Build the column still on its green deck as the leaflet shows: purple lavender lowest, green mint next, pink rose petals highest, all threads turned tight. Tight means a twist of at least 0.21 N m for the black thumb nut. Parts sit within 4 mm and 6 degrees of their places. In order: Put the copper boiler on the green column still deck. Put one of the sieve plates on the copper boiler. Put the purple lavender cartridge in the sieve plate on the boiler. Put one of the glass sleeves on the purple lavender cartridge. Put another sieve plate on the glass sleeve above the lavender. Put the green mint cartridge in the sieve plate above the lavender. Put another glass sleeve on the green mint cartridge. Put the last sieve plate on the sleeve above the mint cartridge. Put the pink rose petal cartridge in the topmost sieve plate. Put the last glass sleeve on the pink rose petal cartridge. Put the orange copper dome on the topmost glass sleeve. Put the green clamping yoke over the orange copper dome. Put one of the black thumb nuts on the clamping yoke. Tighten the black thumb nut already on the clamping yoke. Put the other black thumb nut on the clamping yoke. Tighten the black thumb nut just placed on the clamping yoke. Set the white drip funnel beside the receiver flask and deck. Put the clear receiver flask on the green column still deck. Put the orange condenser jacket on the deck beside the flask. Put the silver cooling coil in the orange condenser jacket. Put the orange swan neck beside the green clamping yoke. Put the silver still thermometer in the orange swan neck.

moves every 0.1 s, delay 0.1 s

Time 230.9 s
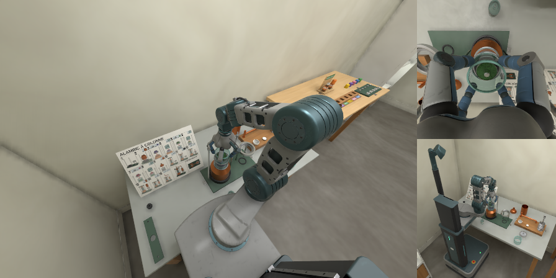C548 R519650358500600500403500525073t500454656i546500657m500546657r454500657e551548305

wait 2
Rt500510498i482500496m500482496r517500496
R500500500t500499500i499500500m500499500r499500500
Rt500498500i502500500m500502500r498500500
Rt500496500i504500500m500504500r496500500
Rt500490500i511500500m500511500r490500500
Rt500483501i517500500m500518500r483500500
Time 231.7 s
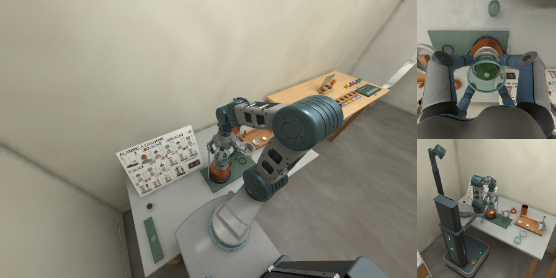C548 R519650358500600500403500525081t500450656i550500657m500550657r450500657e551548304

Rt500487501i513500500m500514500r486500500
Rm500508500r492500500
Rt500499500m500502500
R500498500t500507500i493500500m500493500r507500500
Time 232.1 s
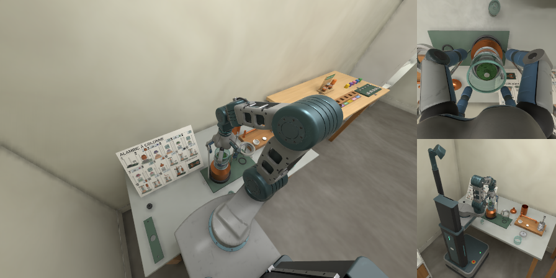C548 R519650358500600500403500525110t500435657i564500657m500564657r436500657e551548305

R500489500t500512500i487500500m500488500r513500500
R501479500t500512500m500488500
R505478502t500512500i488500500m500488500r512500500
R511482507t500512500i488500500m500488500r512500500
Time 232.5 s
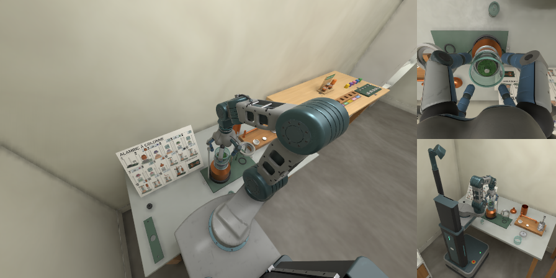C548 R519644358500600500403500525087t500447657i553500657m500554657r447500657e552549302

R522485514t500512500i488500500m500488500r512500500
R533487521t500512500i488500500m500488500r512500500
R541489524t500510500i489500500m500488500r512500500
R545492526t500504499i494500499m500494499r506500499
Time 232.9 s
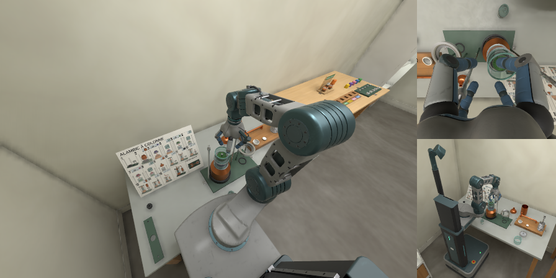C548 R533637366500600500403500525055t500464657i537500657m500538658r463500657e553548301

R546496526t500514495i479500492m500479492r521500492
R547500526t500504499i494500498m500494498r506500498
R547506525t500511497i484500494m500483494r516500494
R546511524t500498502i502500502m500502502r498500502e512506524
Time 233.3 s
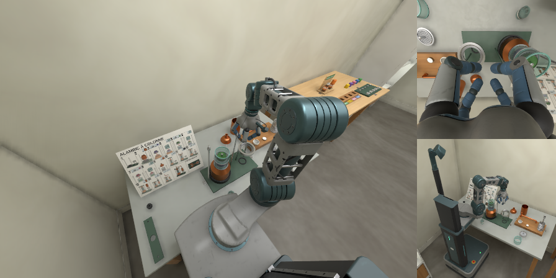C548 R551636376499600499403500525034t500472655i525500654m500525654r475500654e554549307

R545515523t500494503i508500504m500508504r492500504
R545519521
R544523520r492500503
R543526519t500499500
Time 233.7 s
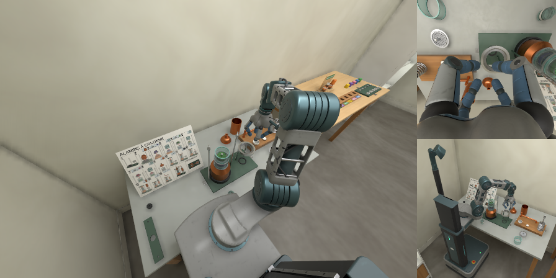C548 R570643386499600499403500525044t500468658i530500657m500531657r470500657e559552318

R543528517501501499500
R542529516
R542529516
R542529515
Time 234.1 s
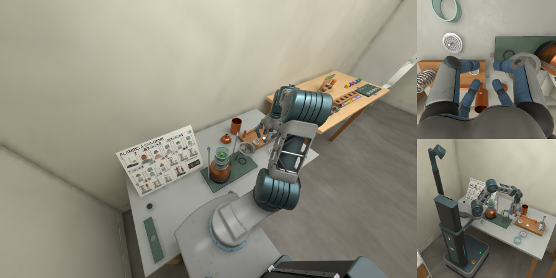C548 R591657393499600499403500525046t500468657i532500657m500532657r468500657e570560333

R542529515
R542529514
R542530513
R541531512
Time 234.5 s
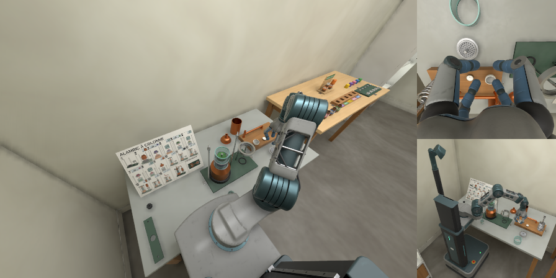C548 R607667398499600499403500525046t500468657i532500657m500532657r468500657e577569340

R537533511
R531534509
R520531506
R510524504
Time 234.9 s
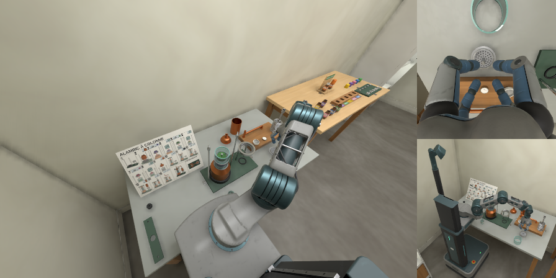C548 R623681402499600499403500526046t500468657i532500657m500532657r468500657e587583348

R502513503e503511501
R500505501
hold
hold
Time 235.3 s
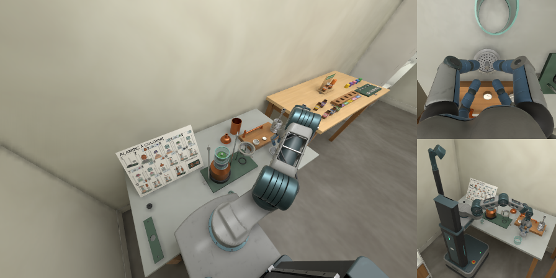C548 R624686403500600500403500526046t500468657i532500657m500532657r468500657e589588349

hold
hold
R498513500t500505500i496500500m500495500r505500500
R497527501
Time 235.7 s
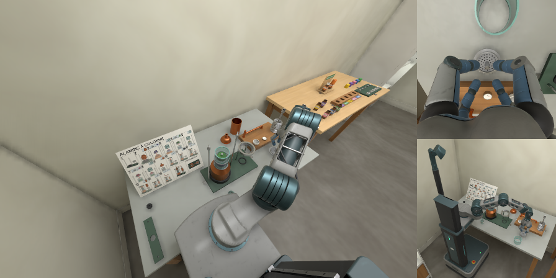C548 R624687403500600500403500526045t500468657i532500657m500532657r468500657e589588349

R498531501t500505500i495500500m500495500r505500500
R499525500t500503499i495500499m500495499r505500499
R500514499t500508497i487500495m500487495r513500495
Rt500501500i500500501m500500501r501500500
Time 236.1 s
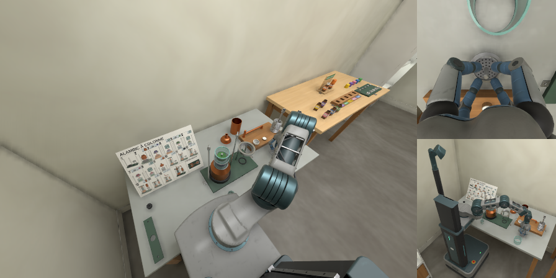C548 R623698403500600500403500526033t500474657i526500657m500526657r474500657e590594352

Rt500498501i503500501m500503501
hold
Rt500503501i497500501m500497501r502500501
Ri496500500m500496500
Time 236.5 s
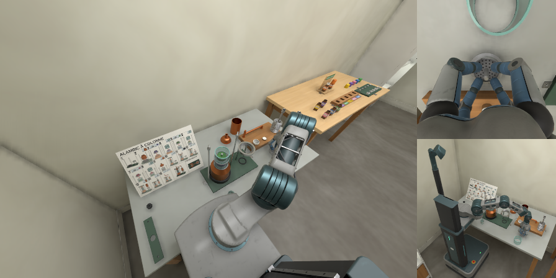C548 R623699403500600500403500526033t500474657i526500657m500526657r475500657e590595352

Rt500505500i496500500m500495500r504500500
Rt500506500i495500500m500495500r505500500
Rt500505500m500495500
Rt500505500i496500500m500495500r505500500
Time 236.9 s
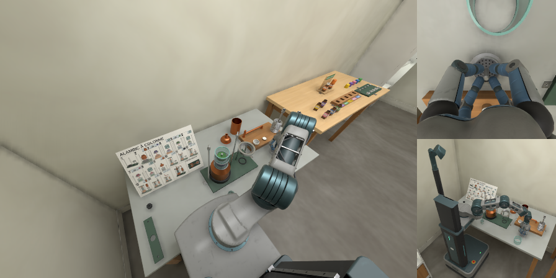C548 R623699403500600500403500526020t500481658i520500657m500520657r480500657e590595352

Rt500506500i495500500m500495500r505500500
Rt500505500i495500500m500495500r505500500
Rt500506500i495500500m500495500r505500500
Rt500500499i495500500m500499500r505500500
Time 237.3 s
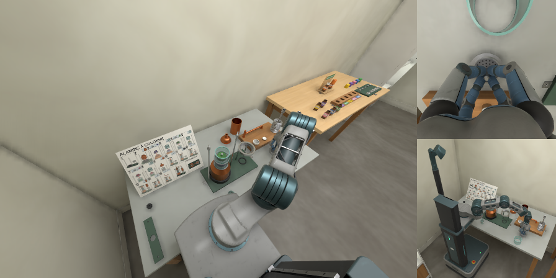C548 R623699403500600500403500526009t500486658i515500657m500515658r485500658e590595352

Rt500503499i499500500m500498499r501500500
Rt500514492i483500490m500481489r518500489
Rt500524485i468500477m500466476r533500476
Rt500530478i459500465m500457464r542500464
R500497501
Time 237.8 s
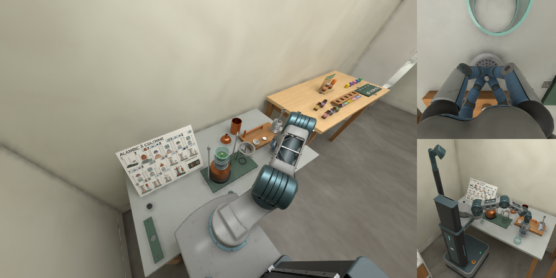C548 R623699403500600500403500526006t500488657i512500657m500513657r488500657e590595352

R499486501
R497473500
R489462499
R481457500
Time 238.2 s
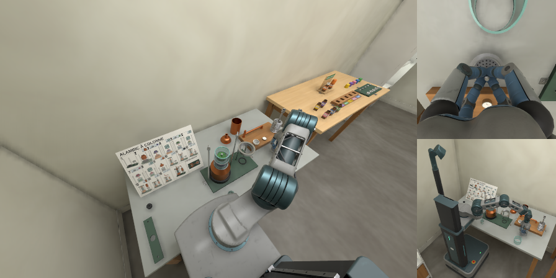C548 R623693403500600500403500526005t500489657i512500657m500513657r488500657e589591351

R473457500
R466460499
R462464499
R459467499
